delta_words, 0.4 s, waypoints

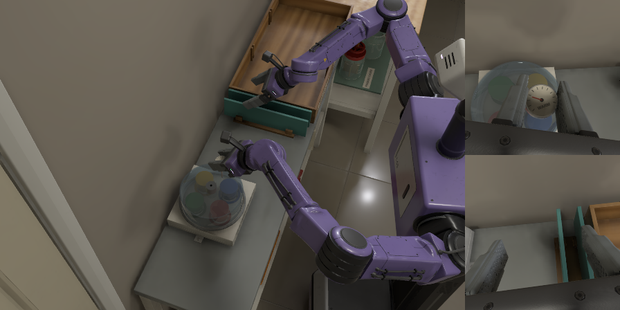R 52 1208 1096, -70 68 20, 27 0 96, 94. L -49 1165 807, -61 68 42, 56 -1 83, 36. Camera 1395, -1 82 58, 100 1 0

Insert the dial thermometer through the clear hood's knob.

R right 0 L left 33 down 9 near 17 ccw 2 close 10
